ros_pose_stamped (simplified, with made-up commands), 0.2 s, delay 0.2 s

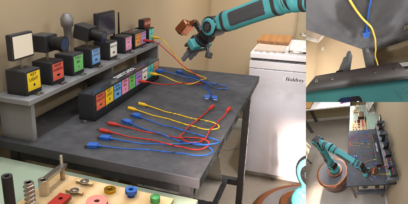R 656 -374 69, 58 -37 -72, 53 85 0, 33. Camera 211 1380 463, 31 -89 -32, -94 -33 1
pose: {position: {x: 0.6561, y: -0.3741, z: 0.0693}, orientation: {x: 0.255, y: 0.892, z: -0.105, w: 0.358}}
gripper: {position: 0.0327}

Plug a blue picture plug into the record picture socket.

pose: {position: {x: 0.6587, y: -0.3714, z: 0.0558}, orientation: {x: 0.263, y: 0.888, z: -0.109, w: 0.360}}
